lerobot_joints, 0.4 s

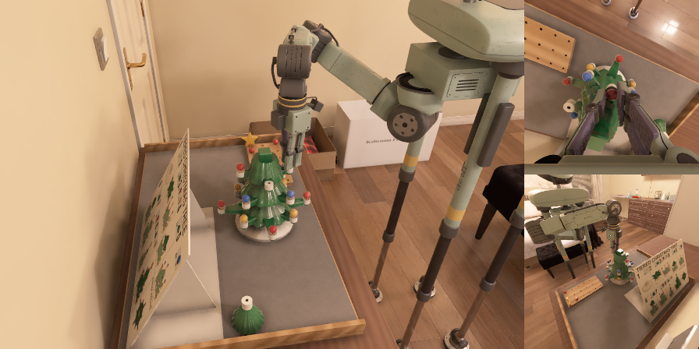R joints 48 113 -69 115 120 -98 51, 599 110 212, 0 0 -100, -38 93 0, 17. Torso joints 599. Base. Camera 798 901 756, -13 -80 -59, -99 16 0
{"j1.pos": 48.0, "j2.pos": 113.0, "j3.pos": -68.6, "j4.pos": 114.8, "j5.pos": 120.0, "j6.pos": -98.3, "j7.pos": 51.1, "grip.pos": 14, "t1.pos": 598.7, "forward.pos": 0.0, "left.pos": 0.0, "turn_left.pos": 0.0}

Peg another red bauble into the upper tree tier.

{"j1.pos": 48.0, "j2.pos": 113.0, "j3.pos": -68.6, "j4.pos": 114.8, "j5.pos": 120.0, "j6.pos": -98.3, "j7.pos": 51.1, "grip.pos": 27, "t1.pos": 598.7, "forward.pos": -0.2, "left.pos": -0.2, "turn_left.pos": 0.0}
